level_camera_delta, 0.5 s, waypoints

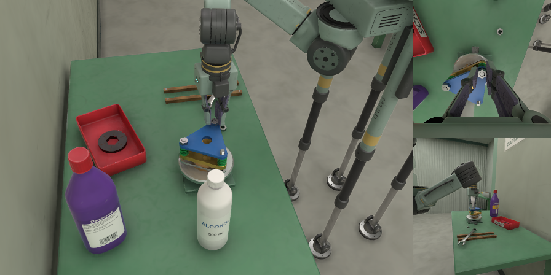R 31 674 698, 0 100 0, 96 0 28, 17. Base. Camera 816, 1 73 68, 100 -2 0

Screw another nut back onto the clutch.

R499501499500474500510 B500500500
